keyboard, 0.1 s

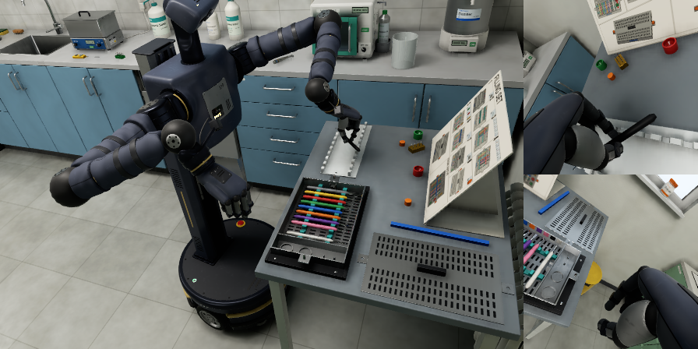R -132 623 665, 1 100 0, 86 -1 -51, 5, tips 15 33 124, 16 61 125, 6 44 74, -10 40 66, -21 39 59. L 196 747 1102, -2 100 0, -94 -2 -33, 0, tips 15 -36 125, 16 -56 126, 7 -45 65, -10 -42 58, -22 -41 53. Base. Camera 1707, -8 61 79, 99 13 0

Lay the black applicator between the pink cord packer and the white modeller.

L> a5 r1 s10 e4
